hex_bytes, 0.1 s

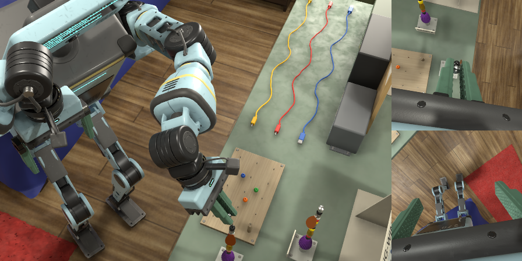R -256 735 497, 0 100 0, -75 0 -66, 110. L 63 888 435, 51 82 -26, -44 -1 -90, 11. Base. Camera 1142, 0 81 59, 100 1 0

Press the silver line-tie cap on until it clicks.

800800800800800800000820803825800800800FF9800800800
